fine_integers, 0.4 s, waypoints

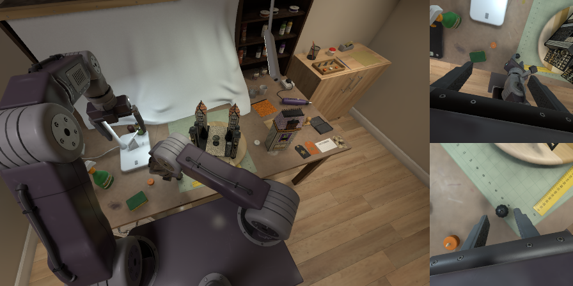R 440 57 84, 23 -15 -96, -50 -87 1, 50. L 480 162 457, 0 0 -100, 0 -100 0, 110. Camera 10 -21 957, 53 -18 -83, -32 -95 0
44037,5679,8391,29285,-7846,4018,4998,48012,16157,45655,31393,-25,-6,11000

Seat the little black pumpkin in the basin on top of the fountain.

44227,5617,7991,29352,-7843,4064,4998,47929,16111,45674,31398,-23,2,11000
